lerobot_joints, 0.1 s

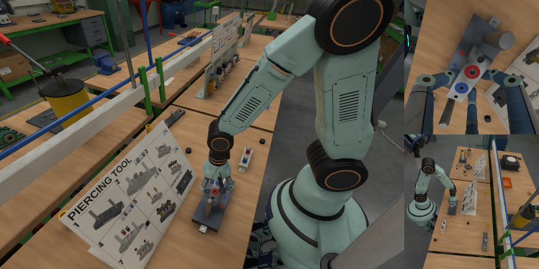R joints -14 11 138 -3 26 17, 299 75 99, -1 0 -100, 100 -1 -1, 41, tips 0 -34 147, 23 13 145, -20 13 146. Torso joints 302. Base. Camera 212 471 704, 26 -71 -66, -93 -37 4
{"j1.pos": -13.5, "j2.pos": 11.2, "j3.pos": 137.9, "j4.pos": -2.9, "j5.pos": 25.8, "j6.pos": 16.7, "grip.pos": 29, "thumb_x.pos": 0.0, "thumb_y.pos": -33.8, "thumb_z.pos": 147.0, "index_x.pos": 23.5, "index_y.pos": 13.5, "index_z.pos": 145.4, "middle_x.pos": -20.3, "middle_y.pos": 13.1, "middle_z.pos": 145.8, "t1.pos": 302.4, "forward.pos": 0.0, "left.pos": 0.0, "turn_left.pos": 0.0}

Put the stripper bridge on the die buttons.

{"j1.pos": -13.5, "j2.pos": 12.0, "j3.pos": 138.1, "j4.pos": -3.0, "j5.pos": 24.8, "j6.pos": 16.8, "grip.pos": 18, "thumb_x.pos": 0.0, "thumb_y.pos": -21.4, "thumb_z.pos": 143.7, "index_x.pos": 24.0, "index_y.pos": 7.1, "index_z.pos": 144.4, "middle_x.pos": -19.2, "middle_y.pos": 4.4, "middle_z.pos": 143.8, "t1.pos": 302.5, "forward.pos": -0.1, "left.pos": 0.0, "turn_left.pos": 0.0}
